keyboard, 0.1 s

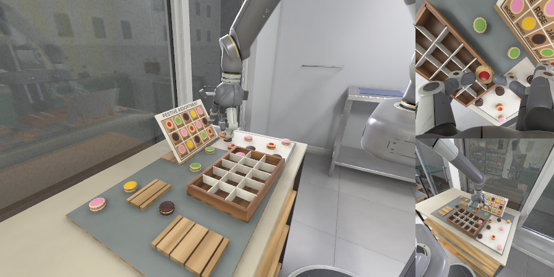R 58 275 671, -9 100 -1, -18 -1 98, 32, tips 0 -30 158, 30 114 166, 0 25 160, -30 117 163. Base. Camera 414, 0 41 91, 100 1 0

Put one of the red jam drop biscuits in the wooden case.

> a9 s22 x3
